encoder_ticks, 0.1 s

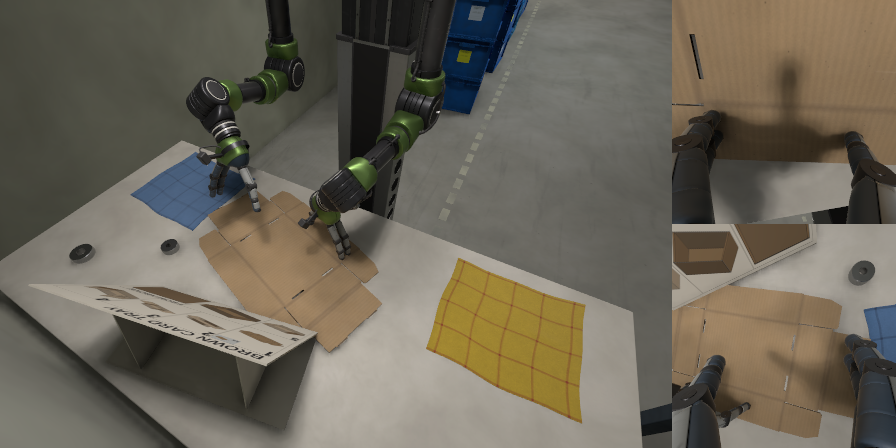R joints -10 -5 113 44 -79 95, 499 -60 152, 37 13 -92, 3 -99 -13, 126, tips 0 -75 145, 12 73 147, -12 74 147. L joints -3 -8 98 39 -99 79, 387 139 16, 0 0 -100, -29 -96 0, 126, tips 0 76 145, 12 -75 146, -12 -75 146. Torso joints 712. Base. Camera 818 469 693, -54 -37 -76, -55 83 -2
1930,1992,3335,2545,1144,3129,126,0,-75,145,12,73,147,-12,74,147,2019,1955,3163,2491,924,2944,126,0,76,145,12,-75,146,-12,-75,146,712,0,0,2048

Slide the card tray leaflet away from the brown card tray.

1929,1993,3335,2544,1143,3130,126,0,-75,145,12,74,147,-12,74,147,2031,1952,3155,2486,907,2908,120,0,74,146,12,-72,148,-12,-71,147,712,0,0,2048
